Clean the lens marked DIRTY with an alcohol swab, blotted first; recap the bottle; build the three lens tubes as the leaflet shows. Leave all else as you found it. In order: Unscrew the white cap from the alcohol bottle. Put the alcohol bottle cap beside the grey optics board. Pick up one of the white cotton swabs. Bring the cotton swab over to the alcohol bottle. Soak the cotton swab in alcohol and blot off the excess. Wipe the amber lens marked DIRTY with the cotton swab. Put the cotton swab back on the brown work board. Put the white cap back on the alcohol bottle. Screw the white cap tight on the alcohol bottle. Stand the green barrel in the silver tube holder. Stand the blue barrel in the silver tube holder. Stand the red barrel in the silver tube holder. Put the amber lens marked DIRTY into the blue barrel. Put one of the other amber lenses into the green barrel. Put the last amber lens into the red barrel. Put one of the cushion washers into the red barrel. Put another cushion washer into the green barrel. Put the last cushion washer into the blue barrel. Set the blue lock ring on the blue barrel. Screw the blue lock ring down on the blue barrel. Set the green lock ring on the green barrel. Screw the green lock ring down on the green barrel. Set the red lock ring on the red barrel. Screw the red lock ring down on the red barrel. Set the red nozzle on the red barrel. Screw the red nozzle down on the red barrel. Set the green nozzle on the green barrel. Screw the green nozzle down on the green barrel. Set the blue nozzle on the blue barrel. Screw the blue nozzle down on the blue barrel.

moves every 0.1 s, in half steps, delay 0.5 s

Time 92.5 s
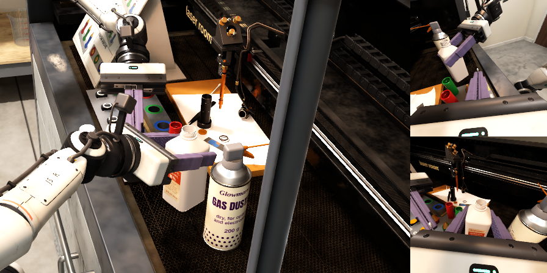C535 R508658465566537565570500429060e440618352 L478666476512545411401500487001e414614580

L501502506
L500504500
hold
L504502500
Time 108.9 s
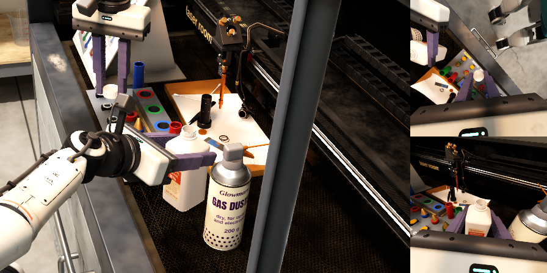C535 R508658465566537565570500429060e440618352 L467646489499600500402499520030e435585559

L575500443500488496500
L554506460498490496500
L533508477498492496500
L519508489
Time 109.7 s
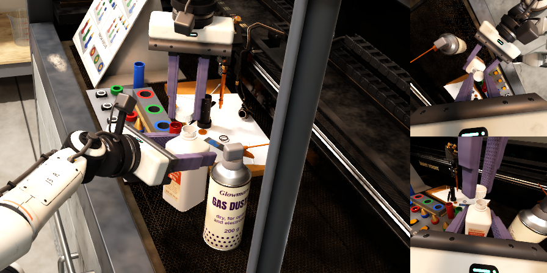C535 R508658465566537565570500429060e440618352 L501638461499600500400499499030e451582517

hold
hold
L501512502
L501524506
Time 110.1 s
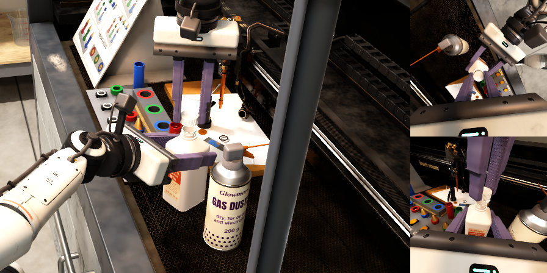C535 R508658465566537565570500429060e440618352 L502639460500600500400500498030e451582515

L502526504
L501518502
L500514500
L500518500501504502500
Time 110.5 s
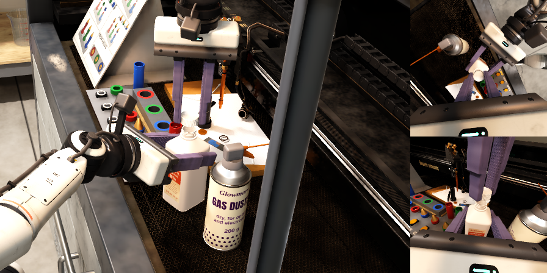C535 R508658465566537565570500429060e440618352 L502640460500600500400500498030e451582515

L500518500503530501500
L500518500503562501500
L499518503503588501500
L501506502500604500500
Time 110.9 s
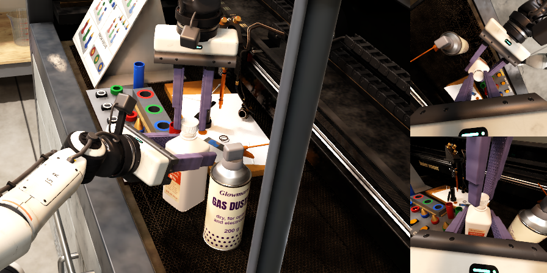C535 R508658465566537565570500429060e440618352 L503643461500600499400500498030e452584516

L502502504500610500500
L502502504500612500500
L501502502500612500500
L501502502500612500500
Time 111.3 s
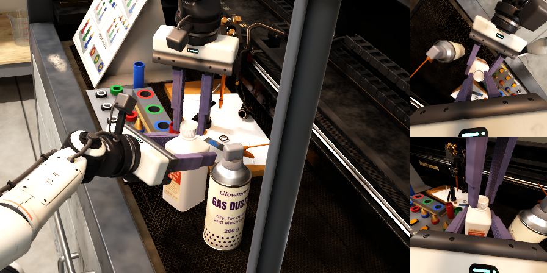C535 R508658465566537565570500429059e440618352 L502645461500600500404500529030e452585516

L501502502500612500500
L502502504500612500500
L502502504500612500500
L502502504500612500500
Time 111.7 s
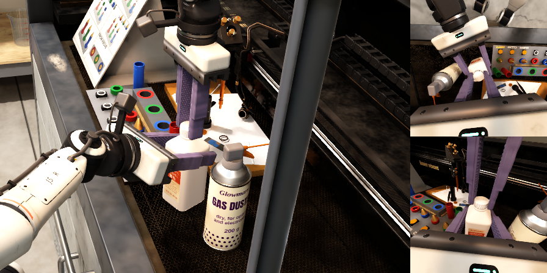C535 R508658465566537565570500429060e440618352 L503645461500600500457500590030e453587516

L501502502500612500500
L501502502500612500500
L502502504500614500500
L502502504502614499500
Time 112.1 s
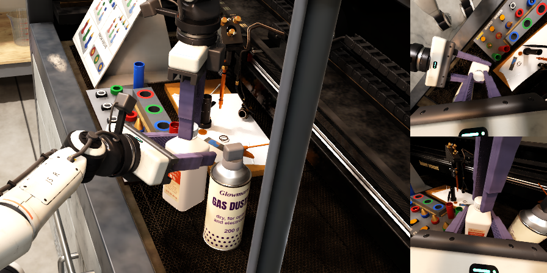C535 R508658465566537565570500429060e440618352 L503645461500600500539500592030e453589516

L502502504502612499500
L502502504500610500500
L502502504500610500500
L500502504502612499500
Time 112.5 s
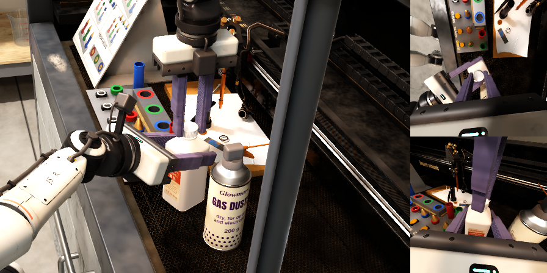C535 R508658465566537565570500429060e440618352 L503645460500600500591500542030e453590516

L502502504502612499500
L502502504502612499500
L502502504502612499500
L502502504500610500500
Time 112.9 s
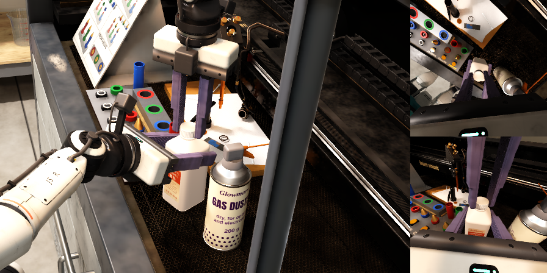C535 R508658465566537565570500429060e440618352 L502645460500600499591500459030e454591516

L502502504500596500500
L502502504502576499510
L502502504502542499500
L502502504500514500500
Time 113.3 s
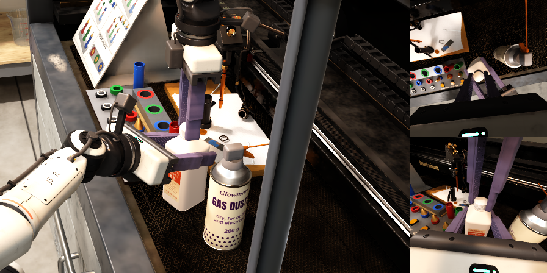C535 R508658465566537565570500429060e440618352 L502646461500600500519500402030e454592516

hold
L501502502
hold
L500500500502494499500
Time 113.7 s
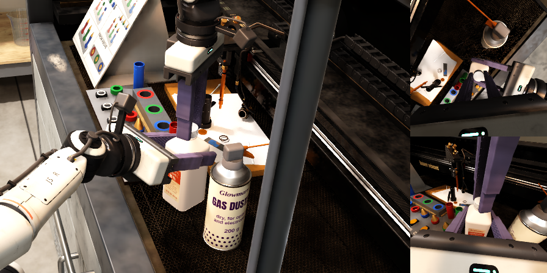C535 R508658465566537565570500429060e440618352 L502646461500600500456500410030e454593516

L500500500500472500500
L499498498500444500500
L500500500500420500500
L500500500500404500500e498490501
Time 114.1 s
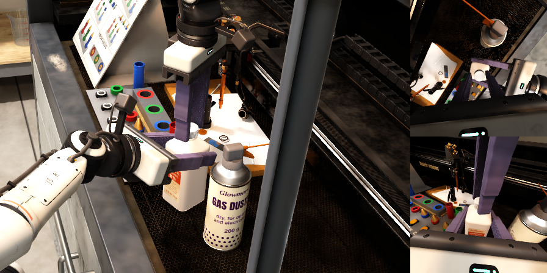C535 R508658465566537565570500429060e440618352 L503646461500600500454500411040e454593516

L500500500500398500500
L500498500500396500500
L502500499500396500500
L501500497500396500500
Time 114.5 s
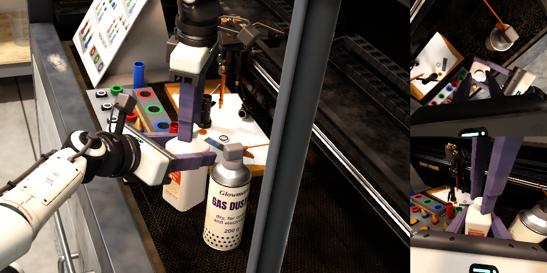C535 R508658465566537565570500429060e440618352 L502646461500600500482500402040e454593516

L499500498500396500500
L500500500499398498500
L501500502499412498500
L500500500500430500479
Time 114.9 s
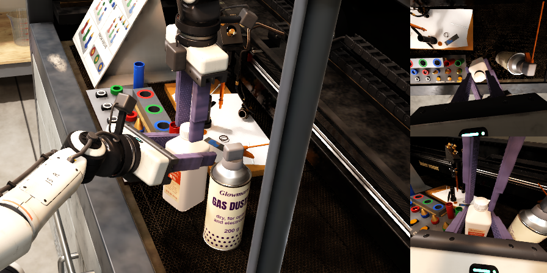C535 R508658465566537565570500429060e440618352 L502646461500600500547500412040e454591516

L500500500500460500500
hold
hold
hold
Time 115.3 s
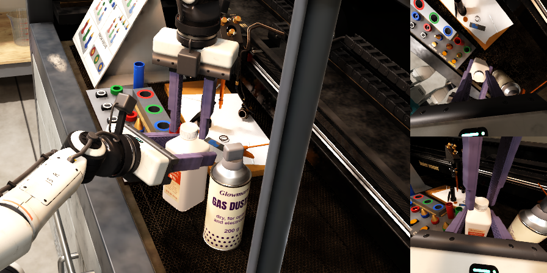C535 R508658465566537565570500429060e440618352 L503646461500600500598500479040e453590516

hold
hold
hold
L500500500500528500500
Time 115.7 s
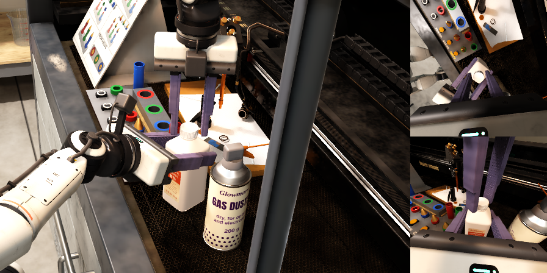C535 R508658465566537565570500429060e440618352 L503646461500600500600500504034e453590516

L500500500500558500500
L500500500501582502500
L500500500501596502500
L498500501500602500500
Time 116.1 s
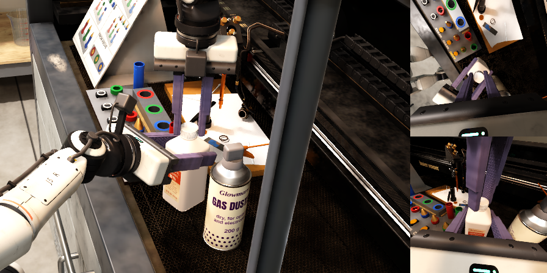C535 R508658465566537565570500429060e440618352 L503646461500600500600500504030e453590517

L498500501500604500500
L498500501501604502500
L498500501503604501500
L496500502503606501500
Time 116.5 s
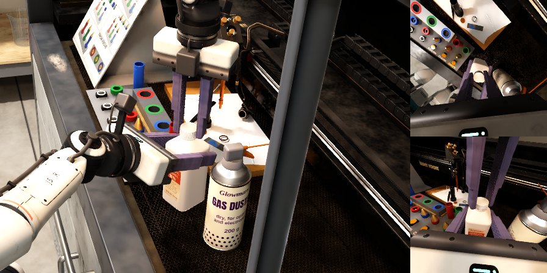C535 R508658465566537565570500429060e440618352 L503646461500600500590500457030e453591516

L497500504503604501500
L497500504501594502500
L497500504501576502500
L497500504503546501500
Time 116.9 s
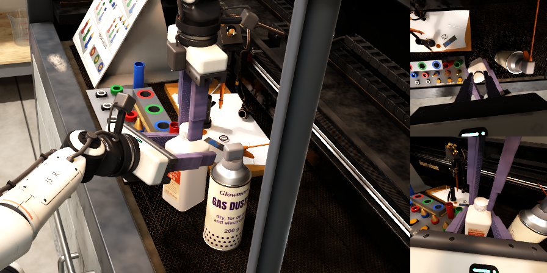C535 R508658465567537565570499428060e440618352 L503646461500600499535499406030e454592517

hold
hold
R500500500500500500500
hold
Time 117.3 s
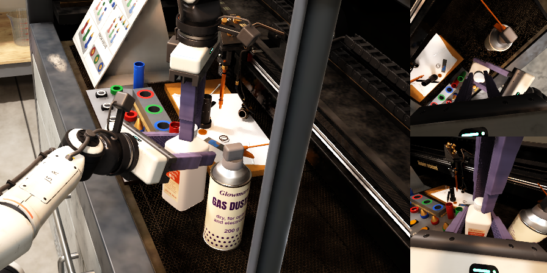C535 R508658466568537564569500427060e440618352 L503646461500600499467499406031e454592516

hold
hold
R500500500500500500500
hold
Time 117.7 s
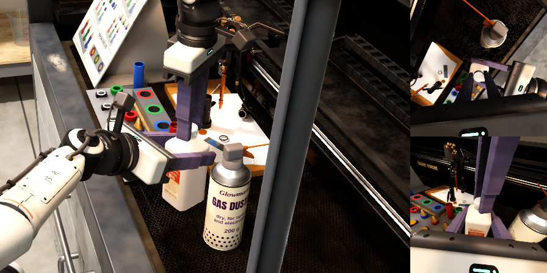C535 R508658466567537564569500427060e440618352 L503646461500600500456500410031e454593516

hold
hold
R500500500500498500528 L501500502500502500514
hold
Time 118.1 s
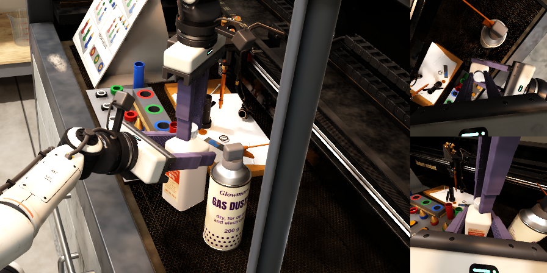C535 R508658465568537563568500426060e441619353 L503646461500600500455500411030e454593516

hold
hold
hold
hold
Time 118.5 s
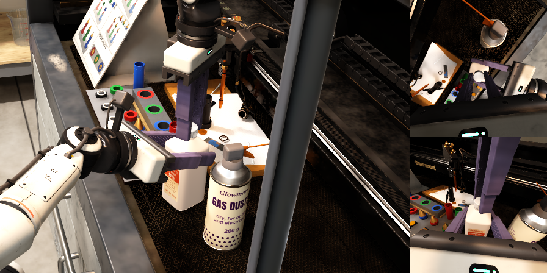C535 R508658466569537562567500426060e441619353 L503646461500600500455500411030e454593516

hold
hold
R492496493500496500500 L500494500
R482490482500494500500 L500486500
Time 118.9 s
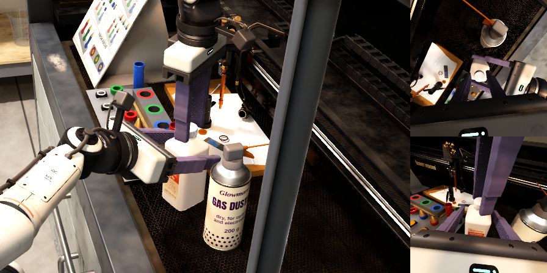C535 R508658465569537562567500426088e441619353 L503646461500600500454500411044e454593516

R472484469 L499478498
R461480461500498500500 L498472501500494500500
R451474450 L499472507500472500500
R446470444500500500497 L498476514500446500497
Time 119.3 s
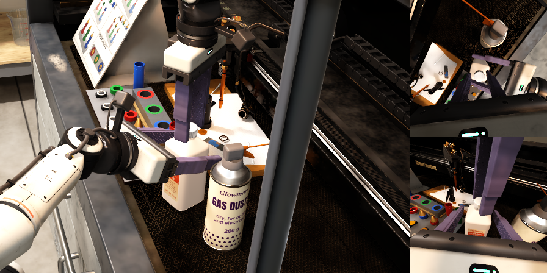C535 R508658465568537563568500426088e441618353 L503646461500600500454500411044e454593516

R448474443 L498484523500428500500
R455480444501498502470 L496490529500420500500
R461488443 L496498533500416500500
R466494443500500500480 L497504535500416500500
